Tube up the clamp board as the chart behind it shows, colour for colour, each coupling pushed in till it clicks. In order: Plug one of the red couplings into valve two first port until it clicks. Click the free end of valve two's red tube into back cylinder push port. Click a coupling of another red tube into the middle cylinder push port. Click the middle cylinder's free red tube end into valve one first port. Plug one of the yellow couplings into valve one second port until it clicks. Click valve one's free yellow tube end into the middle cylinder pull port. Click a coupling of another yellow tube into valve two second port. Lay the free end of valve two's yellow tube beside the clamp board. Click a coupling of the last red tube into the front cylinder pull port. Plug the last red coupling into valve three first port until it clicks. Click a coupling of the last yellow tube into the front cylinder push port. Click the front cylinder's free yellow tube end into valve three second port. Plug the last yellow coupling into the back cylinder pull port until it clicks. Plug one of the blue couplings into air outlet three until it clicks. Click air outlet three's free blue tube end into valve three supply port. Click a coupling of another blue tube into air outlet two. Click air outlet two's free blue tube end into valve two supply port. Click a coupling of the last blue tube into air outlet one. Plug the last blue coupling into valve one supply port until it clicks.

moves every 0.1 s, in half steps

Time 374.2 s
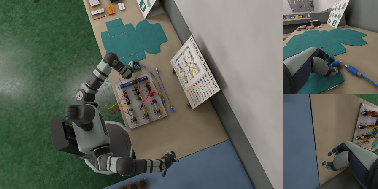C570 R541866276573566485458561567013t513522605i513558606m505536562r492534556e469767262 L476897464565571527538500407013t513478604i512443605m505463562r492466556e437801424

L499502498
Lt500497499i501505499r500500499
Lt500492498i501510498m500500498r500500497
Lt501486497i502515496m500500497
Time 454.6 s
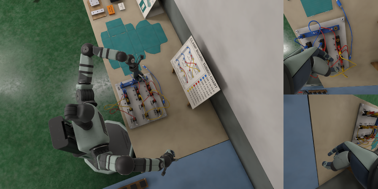C570 R540866277573566485458561567013t513522605i513558606m505536562r492534556e468767263 L491851409573539443540409489013t513478605i513442606m506464562r491466555e400798440

L544496490523550466500
L546498489523550466500
L544502490523550466500
L542502492523550466500
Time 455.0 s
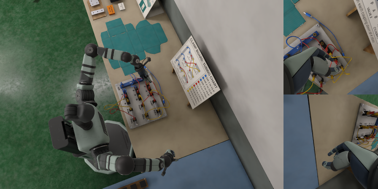C570 R540866277573566485458561567013t513522605i513558606m505536562r492534556e468767263 L501851407556534424506407463013t513478605i513443606m506464562r491466555e406796438

L539502491525550465500
L539504491525548465500
L541506490526548464500
L540510488526546464500
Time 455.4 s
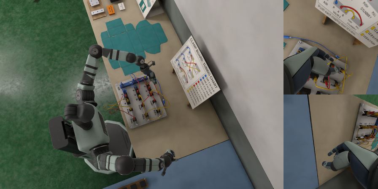C570 R540866277573566485458561567013t513522605i513558606m505536562r492534556e468767263 L510852404535538414467419451013t513478605i513443606m506464562r491466555e413796436

L537514488528546463500
L536520489529546464500
L534526490529544464500e539520494
L534532490531542463500
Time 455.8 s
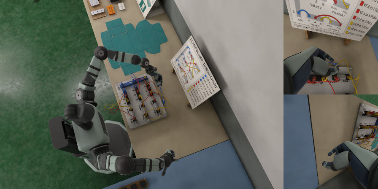C570 R540866277573566485458561567013t513522605i513558606m505536562r492534556e468767263 L517857402517549415431444454013t513478605i513443606m506464562r491466555e421798434

L534538490533542462500
L535544487534542464500
L536554486534540464500
L540568484534538464500
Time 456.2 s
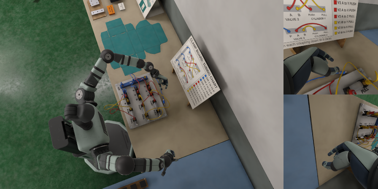C570 R540866277573566485458561567013t513522605i513558606m505536562r492534556e468767263 L526869400508566426408477470013t513478605i513443606m506464562r491466555e430804431

L541580483532534465500
L536580481525526472500
L524572482518518481500
L503556483511510491500
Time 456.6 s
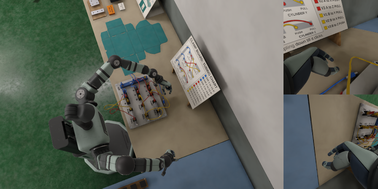C570 R540866277573566485458561567013t513522605i513558606m505536562r492534556e468767263 L533884397508576436401498484013t513478605i513443606m506464562r491466555e440814427

L487538487
L486518493
L493504497499498498500
hold
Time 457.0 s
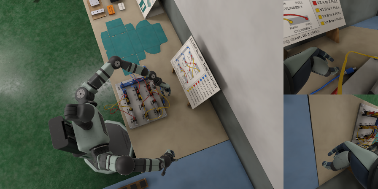C570 R540866277573566485458561567013t513522605i513558606m505536562r492534556e468767263 L531890395509577437401500485013t513478605i513443606m506464562r491466555e441817427

L499498498500500500500
L498498497
L489498483494502499500
L483502466489506498500
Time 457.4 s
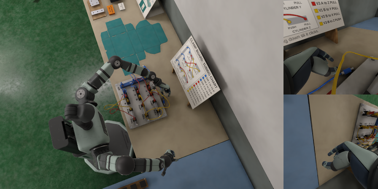C570 R540866277573566485458561567013t513522605i513558606m505536562r492534556e468767263 L531890393509576436401500486013t513478605i513443606m506464562r491466555e441817427

L478510459487506499500
L479518461489506498500
L485522474
L495522489
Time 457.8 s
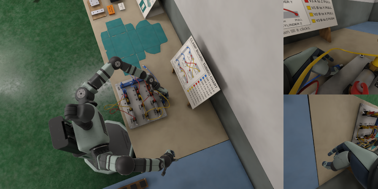C570 R540866277573566485458561567013t513522605i513558606m505536562r492534556e468767263 L527894385507571430401500490013t513478605i513443606m506464562r491466555e441820428

L508524497
L517524501
L523516502t499501500
L523504502
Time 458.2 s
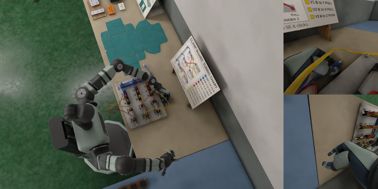C570 R540866277573566485458561567013t513522605i513558606m505536562r492534556e468767263 L531897386507571430400500490012t514479605i513444605m506464562r491466555e444825426

hold
L496502501t498499500i499498500
hold
Li499498500
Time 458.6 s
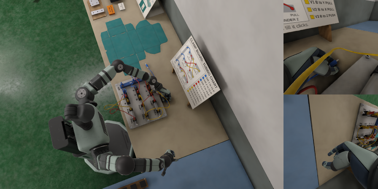C570 R540866277573566485458561567013t513522605i513558606m505536562r492534556e468767263 L532897386507571430400500490013t514478605i513443605m506464562r491466555e444825425

Lt498500500
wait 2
Lt497501499
L497504502t499497500i500502500
L497506502t499495500i500505500
Lt499496500
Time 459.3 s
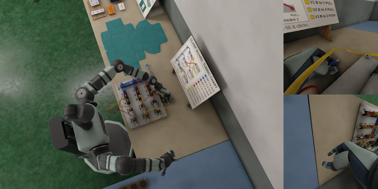C570 R540866277573566485458561567013t513522605i513558606m505536562r492534556e468767263 L532897386507571430400501490011t514477605i513444605m506464562r491466555e444826425

L496508501t499495500i500505500
Lt499495500i500506500
Lt499495500i500506500
L494508499499500503500t499495500i501507500
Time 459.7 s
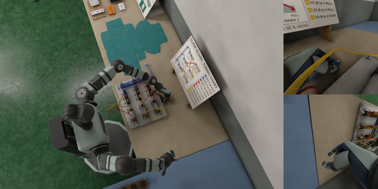C570 R540866277573566485458561567013t513522605i513558606m505536562r492534556e468767263 L532897386508571430401501490004t514472605i513447607m506464562r491466555e444826425

Lt499498499i500505499
Lt500493498i501509497m500500499r500500499
Lt500489496i502514495m500500497r500500497
L493508500t500486495i502515494
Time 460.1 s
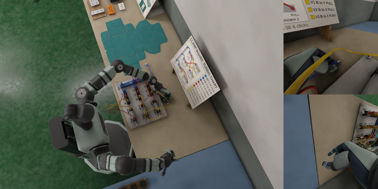C570 R540866277573566485458561567013t513522605i513558606m505536562r492534556e468767263 L532897386508570429401501490002t514471605i513449606m506463561r491466554e444826425

Lm500500497
Li502515495m500500497r500500498
L497500502r500500498
L504484507
